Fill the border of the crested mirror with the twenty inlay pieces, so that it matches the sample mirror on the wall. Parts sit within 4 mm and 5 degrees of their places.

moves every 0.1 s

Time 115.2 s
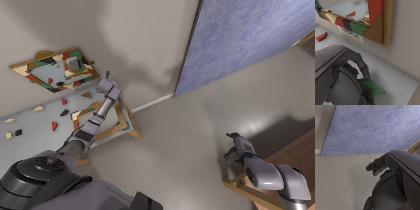C567 R592656258500600500543500590096t515488623i526605624m505606625r484606622l460602603e601617157 L402679365514590541598492484012t515474608i522437610m505457564r488459556l473461552e404644264 E525567

L511497482500549500500
L511498482500549499500
L511498482500548499500
L512499482500548499500
L512500483499548498500
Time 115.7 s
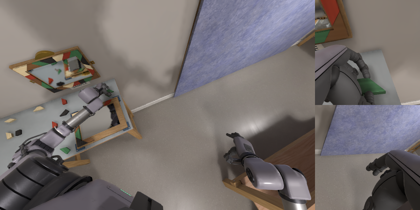C567 R592656258500600500543500590096t515488623i526605624m505606625r484606622l460602603e601617157 L410679354540591515550492414013t515474608i522437610m505456563r488458556l472461551e371625251 E525567

L511501483499547498500
L511500484500545499500
L510501485500542499500
L509502487500538499500
L509502489500536500500
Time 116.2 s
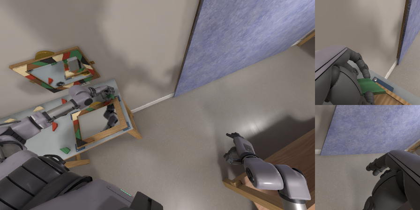C567 R592657258500600500543500590096t515488623i526605624m505606625r484606622l460602603e601617157 L415680345539590482477491403013t515474609i522437610m505456563r488458556l472461551e359603259 E525567

L510501488499537500500
L511501486499539499500
L511501486500536499500
L510501488500532499500
L507501493500521499500
